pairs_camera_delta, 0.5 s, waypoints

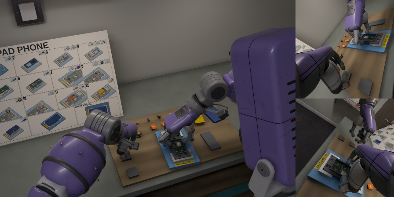R 90 145 993, 0 79 61, -97 15 -19, 20, tips 16 23 106, 17 71 107, 6 45 62, -10 43 56. L -57 159 941, -1 77 63, -34 60 -73, 3, tips 17 -33 106, 19 -60 108, 7 -44 74, -10 -40 66. Base. Camera 761, 0 -78 -63

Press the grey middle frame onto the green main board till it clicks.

R: position x=+0 y=+15 z=+12 rotation rx=-0.1 ry=+0.1 rz=-0.3 grip=-15 thumb thumb_x=+1 thumb_y=+5 thumb_z=+0 index index_x=+1 index_y=-6 index_z=-2 middle middle_x=+0 middle_y=+0 middle_z=+0 ring ring_x=+0 ring_y=+0 ring_z=+0 | L: position x=+0 y=+0 z=+1 grip=-1 thumb thumb_x=+0 thumb_y=+0 thumb_z=+0 index index_x=+0 index_y=+0 index_z=+0 middle middle_x=+0 middle_y=+0 middle_z=+0 ring ring_x=+0 ring_y=+0 ring_z=+0 | base forward=+0 left=+0 turn_left=+0.0
